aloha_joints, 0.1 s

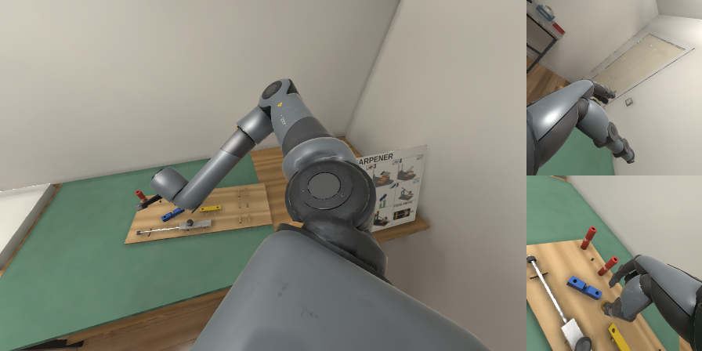R joints 73 68 -102 119 34 -66 112, 563 -204 928, -1 0 -100, 92 -40 -1, 19, tips 17 22 123, 26 71 125, 6 44 74, -13 40 66. L joints -46 80 68 137 -122 34 -40, 486 277 1347, 75 -67 -2, -66 -74 11, 96, tips 17 13 122, 29 -106 123, 6 -107 125, -18 -107 121. Torso joints 724. Base. Head -57 48. Camera 94 -66 1477, 37 -56 -74, -83 -55 0
[-0.796, 1.396, 1.188, 2.384, -2.127, 0.590, -0.698, 1.00, 0.017, 0.013, 0.122, 0.029, -0.106, 0.123, 0.006, -0.107, 0.125, -0.018, -0.107, 0.121, 1.272, 1.191, -1.774, 2.070, 0.588, -1.158, 1.961, 0.20, 0.017, 0.022, 0.123, 0.026, 0.071, 0.125, 0.006, 0.044, 0.074, -0.013, 0.040, 0.066, 0.724, 0.000, 0.000, 0.000, -0.988, 0.832]

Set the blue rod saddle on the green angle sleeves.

[-0.796, 1.395, 1.191, 2.384, -2.123, 0.591, -0.700, 1.00, 0.017, 0.013, 0.122, 0.029, -0.106, 0.123, 0.006, -0.107, 0.125, -0.018, -0.107, 0.121, 1.266, 1.046, -1.754, 1.953, 0.633, -1.235, 2.055, 0.20, 0.017, 0.022, 0.123, 0.026, 0.071, 0.125, 0.006, 0.044, 0.074, -0.013, 0.041, 0.066, 0.723, 0.000, 0.000, 0.000, -0.986, 0.831]
